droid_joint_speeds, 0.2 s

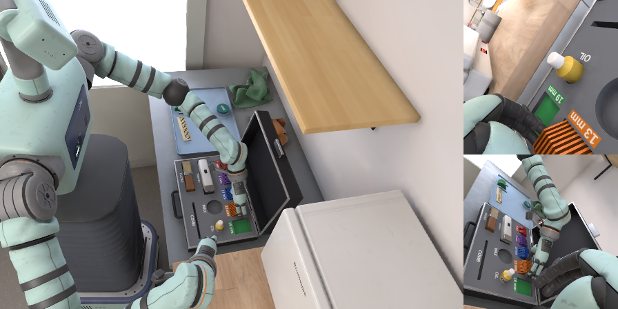R joints 25 54 6 110 129 -111 0, 421 -292 242, 3 10 -99, 35 93 11, 50, tips 13 8 105, 18 70 106, 3 71 105. L joints 62 19 -60 65 84 -56 -19, 545 -46 52, 18 3 -98, -19 98 -1, 41, tips 13 -11 104, 18 -65 106, 3 -65 105. Torso joints 290. Base. Camera 381 -592 1061, 11 60 -79, 99 -3 12

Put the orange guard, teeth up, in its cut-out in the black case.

[0.00, 0.00, 0.00, 0.00, 0.00, 0.00, 0.00, 0.39, 0.000, 0.000, 0.000, 0.000, 0.000, 0.000, 0.000, 0.000, 0.000, 0.00, 0.00, 0.00, 0.00, -0.01, 0.01, 0.00, 0.67, 0.002, 0.030, 0.006, -0.001, -0.016, 0.006, 0.000, -0.011, 0.006, 0.000, 0.000, 0.000, 0.00]
